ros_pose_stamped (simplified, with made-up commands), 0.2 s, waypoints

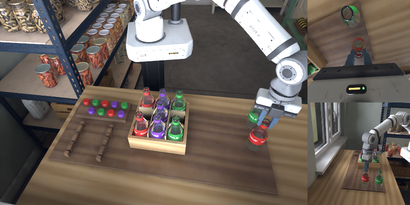R 672 363 152, 0 0 -100, 46 89 0, 24. Camera 1067 11 702, -69 -1 -73, 4 100 -5
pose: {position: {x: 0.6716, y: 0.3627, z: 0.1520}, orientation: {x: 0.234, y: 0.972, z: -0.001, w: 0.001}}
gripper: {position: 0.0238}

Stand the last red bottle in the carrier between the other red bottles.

pose: {position: {x: 0.6718, y: 0.3628, z: 0.1556}, orientation: {x: 0.235, y: 0.972, z: -0.001, w: 0.001}}
gripper: {position: 0.0010}
